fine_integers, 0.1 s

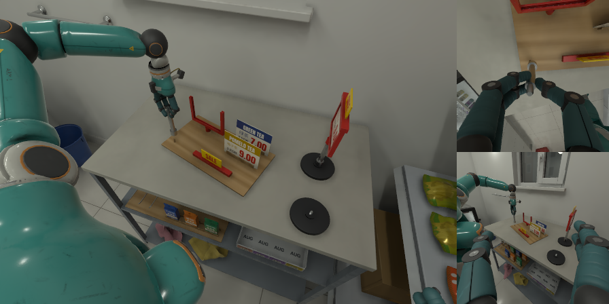R 321 -195 1171, 33 94 -7, 94 -33 8, 126, tips 0 -75 146, 12 74 147, -12 74 147. L 364 500 980, -1 0 -100, 19 -98 -1, 4, tips 0 11 144, 12 -11 146, -12 -10 146. Base. Camera 176 -114 1487, 38 53 -76, 82 -57 1
32056,-19541,117093,-14890,-11475,-14704,12610,0,-7489,14558,1151,7363,14674,-1151,7363,14674,36388,50014,97958,-31239,-2936,210,410,0,1065,14410,1152,-1061,14553,-1152,-1049,14560,0,0,0

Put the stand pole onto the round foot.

32087,-19541,117071,-14894,-11470,-14701,12610,0,-7487,14559,1151,7360,14675,-1151,7360,14675,37441,47468,101124,-31023,-4138,269,0,0,-355,13703,1152,107,14053,-1152,77,14067,-20,0,1
